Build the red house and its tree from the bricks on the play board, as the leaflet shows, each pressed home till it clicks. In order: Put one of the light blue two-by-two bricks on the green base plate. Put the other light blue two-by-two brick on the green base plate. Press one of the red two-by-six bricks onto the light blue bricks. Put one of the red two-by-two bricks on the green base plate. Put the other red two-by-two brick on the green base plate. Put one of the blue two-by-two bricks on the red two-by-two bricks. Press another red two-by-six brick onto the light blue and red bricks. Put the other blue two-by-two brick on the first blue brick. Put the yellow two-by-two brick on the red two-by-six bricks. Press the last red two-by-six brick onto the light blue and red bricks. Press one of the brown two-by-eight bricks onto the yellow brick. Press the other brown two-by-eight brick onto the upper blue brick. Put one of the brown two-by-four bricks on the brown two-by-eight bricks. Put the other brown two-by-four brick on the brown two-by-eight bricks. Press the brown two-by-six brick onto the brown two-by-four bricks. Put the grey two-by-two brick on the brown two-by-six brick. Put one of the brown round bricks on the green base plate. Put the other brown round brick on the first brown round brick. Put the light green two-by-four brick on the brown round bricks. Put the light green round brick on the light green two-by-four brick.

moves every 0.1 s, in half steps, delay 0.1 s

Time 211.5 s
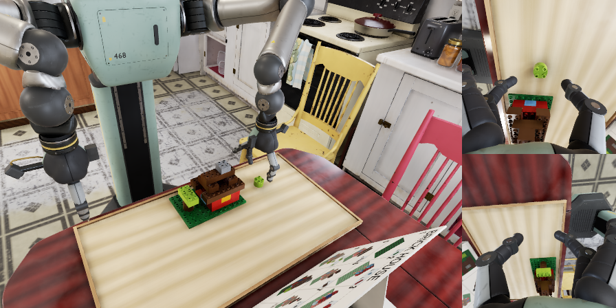C536 R427620363500600500446500584052t500464644i523602629m500534646r477602629e360525384 L533646429500600500558500419075t500548645i523398629m500455646r477398630e551539491

L498510501
L499502503
L499500503
hold
hold
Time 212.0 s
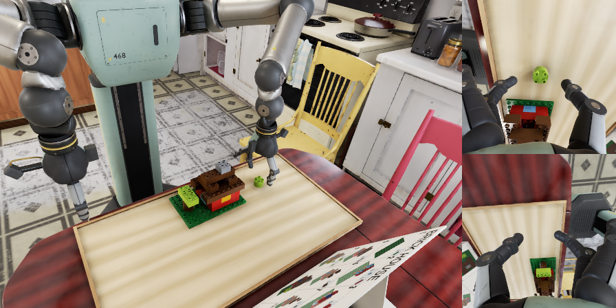C536 R427620362500600500445500584052t500464644i523602629m500534646r477602629e360525384 L533648429500600500558500419075t500548645i523398629m500455646r477398630e551540491

hold
hold
hold
hold
L498498501
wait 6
L500498500500498500500t500498500m500504500
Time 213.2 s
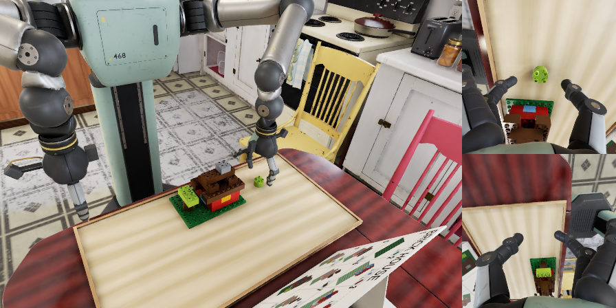C536 R427620362500600500446500584052t500464644i523602629m500534646r477602629e360525384 L533648429500600500558500419075t500548645i523398629m500455646r477398630e551540491

L502498499t500495500m500507500
Lt500491500m500510500
Lt500490500m500511500
Lt500490500m500505500
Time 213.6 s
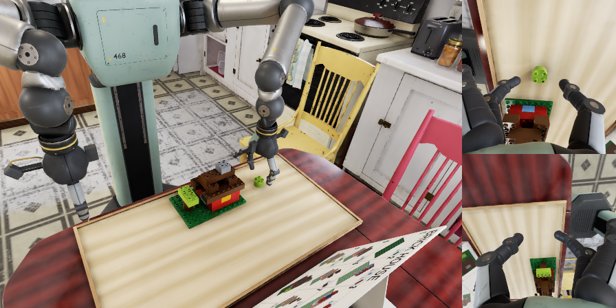C536 R427620362500600500446500584052t500464644i523602629m500534646r477602629e360525384 L533648428500600500559500419059t500541645i523398629m500464646r477398630e551540491

Lt500490500m500505500
Lt500495500m500504500
Lt500499500m500501500
Lt500493498i500501501m500510498r500501501
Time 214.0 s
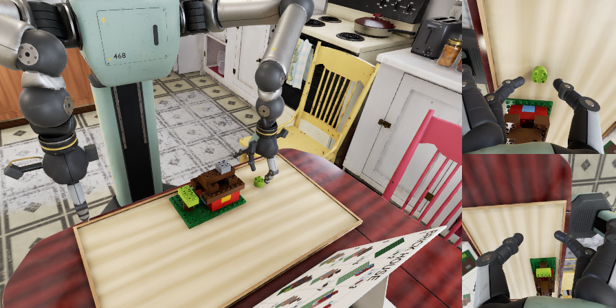C536 R427620362500600500446500584052t500464644i523602629m500534646r477602629e360525384 L533648428500600500559500419047t500534645i523398629m500469647r477398630e551540491

L501500502t500498500i500499500m500501500r500499500
L501508502t500495499i500501501m500507499r500501500
L501518502t500500501i500500499m500497501r500500499
L500526500r500499499
